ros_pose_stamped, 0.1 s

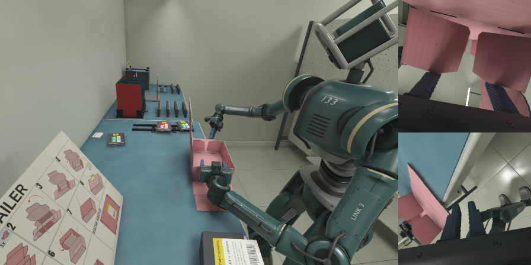R 398 -475 -5, 24 68 -69, -40 -58 -71, 14. L 423 -51 83, 1 -99 -15, 100 1 0, 76. Base. Camera 520 658 532, -4 -91 -41, -100 0 9
right_pose: {position: {x: 0.3976, y: -0.4753, z: -0.0054}, orientation: {x: -0.889, y: 0.238, z: -0.029, w: 0.391}}
right_gripper: {position: 0.0137}
left_pose: {position: {x: 0.4235, y: -0.0510, z: 0.0829}, orientation: {x: 0.533, y: 0.537, z: -0.461, w: 0.463}}
left_gripper: {position: 0.0757}
base: {forward: 0.0000, left: 0.0000, turn_left: 0.000}

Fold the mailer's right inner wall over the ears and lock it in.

right_pose: {position: {x: 0.4024, y: -0.4537, z: -0.0173}, orientation: {x: -0.890, y: 0.238, z: -0.030, w: 0.388}}
left_pose: {position: {x: 0.4229, y: -0.0498, z: 0.0740}, orientation: {x: 0.535, y: 0.541, z: -0.460, w: 0.458}}
left_gripper: {position: 0.0761}
base: {forward: 0.0001, left: 0.0000, turn_left: 0.000}
